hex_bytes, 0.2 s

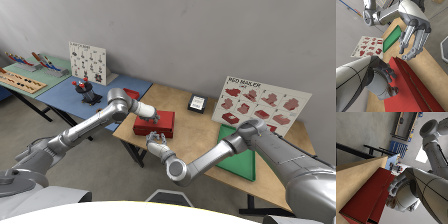R -49 553 303, 10 34 93, -99 0 10, 20, tips 16 33 134, 26 69 136, 7 70 135, -11 43 71. L -98 544 394, 4 95 31, -99 0 11, 22, tips 16 -32 134, 27 -73 137, 7 -69 135, -11 -43 71. Base. Head 6 50. Camera 671, 0 77 64, 100 0 0

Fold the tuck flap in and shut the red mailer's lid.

7C46C578781E81C8DECE580080080080080080080080080080080080084D7F7898800800800C708008008007EE8227F9800800800800800800800800800800800
